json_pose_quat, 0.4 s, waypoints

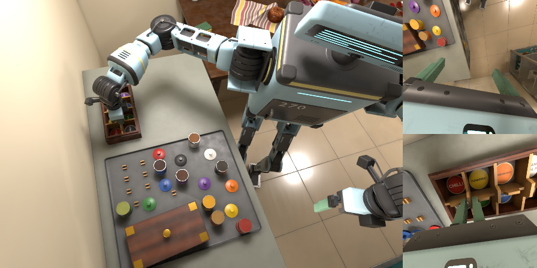R 182 -700 66, 0 -1 -100, -91 -42 0, 13. L 480 20 356, 0 -1 -100, 0 100 -1, 110. Base. Camera 633 -360 946, -45 0 -89, -15 99 8
{"right": {"position": [0.182, -0.700, 0.066], "rotation": [0.003, 0.843, -0.538, 0.003], "gripper": 0.013}, "left": {"position": [0.480, 0.020, 0.356], "rotation": [0.001, -0.001, 1.000, -0.003], "gripper": 0.110}, "base": [0.000, 0.000, 0.000]}

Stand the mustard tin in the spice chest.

{"right": {"position": [0.202, -0.675, 0.110], "rotation": [0.005, 0.844, -0.537, 0.000], "gripper": 0.053}, "left": {"position": [0.480, 0.020, 0.357], "rotation": [0.000, -0.001, 1.000, 0.000]}}
